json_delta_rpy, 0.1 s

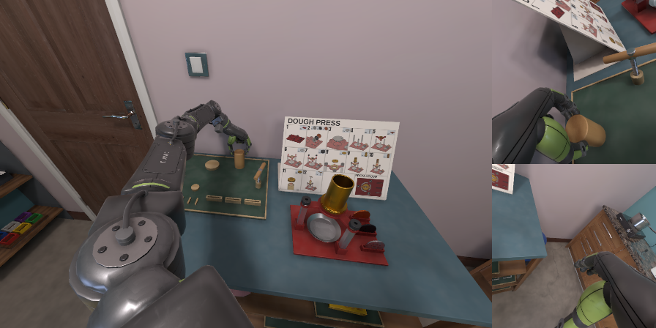R 423 -294 252, 0 0 -100, 100 0 0, 96, tips 15 -12 123, 21 106 124, 4 106 125, -13 107 122, -28 104 102. L 497 632 90, 0 0 -100, -89 46 0, 40, tips 16 -18 124, 23 -74 125, 6 -73 125, -10 -40 62, -21 -39 56. Base. Head 51 38. Camera 77 68 573, 50 61 -62, 77 -63 0

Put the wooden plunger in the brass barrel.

{"left": {"grip": 0.27, "ring": {"ring_x": 0.1, "ring_y": 0.1, "ring_z": -1.7}}}
